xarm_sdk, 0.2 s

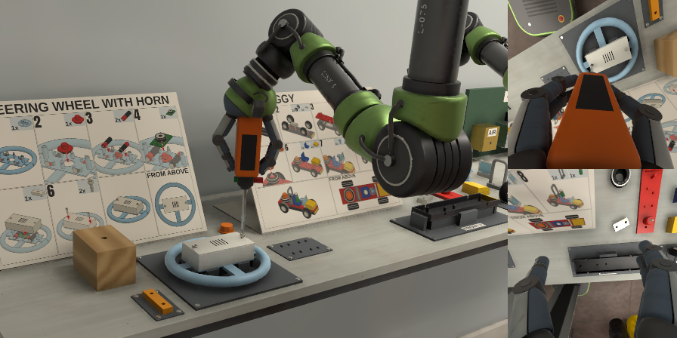R 619 -139 193, 14 5 -99, 30 -95 0, 126, tips 0 -75 146, 12 74 147, -12 74 147. L 399 351 192, 0 0 -100, 23 97 0, 35, tips 0 26 145, 12 -27 146, -12 -27 146. Base. Camera -691 721 524, 90 -32 -28, -31 -95 7
right.set_servo_cartesian([618.5, -139.2, 193.0, -179.9, -8.5, 17.6])
right.set_gripper_position(850)
right.move_thumb(0.0, -74.8, 145.6)
right.move_index(11.5, 73.6, 146.7)
right.move_middle(-11.5, 73.6, 146.7)
left.set_servo_cartesian([398.7, 351.4, 192.1, -179.9, 0.0, 166.8])
left.set_gripper_position(239)
left.move_thumb(0.0, 26.0, 144.9)
left.move_index(11.5, -26.5, 146.5)
left.move_middle(-11.5, -26.7, 146.1)
base.move(0.0, 0.0, 0.0)

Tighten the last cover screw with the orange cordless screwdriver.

right.set_servo_cartesian([618.4, -139.5, 193.1, -179.9, -8.6, 17.6])
left.set_servo_cartesian([397.9, 350.8, 187.4, -179.9, 0.0, 166.8])
left.set_gripper_position(138)
left.move_thumb(0.0, -5.0, 131.0)
left.move_index(11.5, -1.8, 138.0)
left.move_middle(-11.5, -2.0, 137.2)
